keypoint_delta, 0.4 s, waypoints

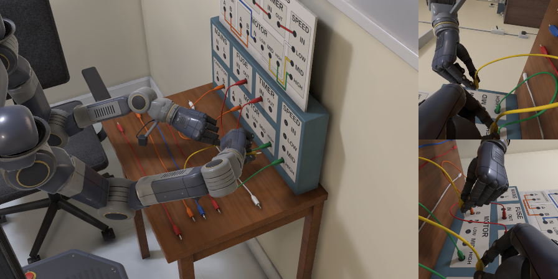R 72 970 976, 63 64 43, -36 -25 90, 0, tips 20 36 125, 20 57 127, 6 45 63, -10 43 56, -22 42 51. L -11 1023 1074, 77 63 14, -45 38 81, 0, tips 16 -36 124, 16 -58 126, 7 -45 63, -10 -43 56, -22 -42 51. Base. Camera 1120, -2 69 73, 100 3 0

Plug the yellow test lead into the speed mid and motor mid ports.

R534520512491497520492499511t498512496i498486495m500500499r500500500l501500501 L560514535508495484505494483t502482493i504520492m500500501r500501500l501501501 B500500500
